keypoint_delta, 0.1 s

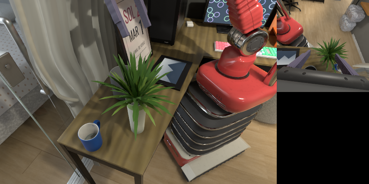R -9 218 515, 39 84 -38, -58 -10 -81, 108. Camera 1383, -1 70 71, 100 2 0

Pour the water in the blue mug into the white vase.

R464520518468519522465522524
